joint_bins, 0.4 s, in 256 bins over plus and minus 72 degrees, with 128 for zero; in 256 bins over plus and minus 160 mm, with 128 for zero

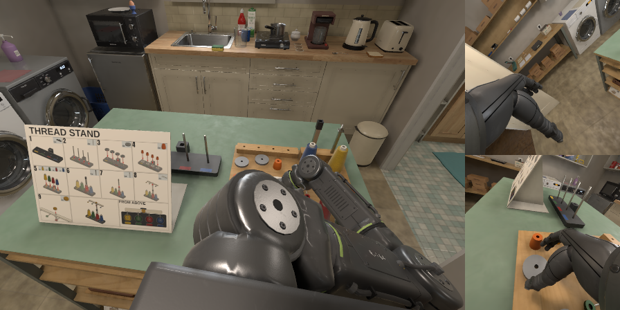R joints -59 2 73 109 97 -71 -37, 45 -485 42, 19 38 -91, 89 -45 0, 68, tips 13 -1 105, 20 80 106, 6 78 105, -8 34 56, -18 33 50. L joints -20 138 54 114 108 -70 61, 445 159 469, 0 0 -100, -100 0 0, 81, tips 13 10 103, 18 -89 104, 3 -90 105, -11 -90 102, -24 -88 86. Torso joints 818. Base. Head -80 42. Camera 65 -83 615, 13 -73 -67, -98 -17 0

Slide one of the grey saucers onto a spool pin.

128 128 128 128 128 128 128 187 128 121 127 123 134 127 129 97 94 128 128 128 128 128 128 128 128 128 128 128 128 128 255 128 128 128 128 128 128 128 128 128 128 128 128 128 128 128 128 128 128 128 128 128
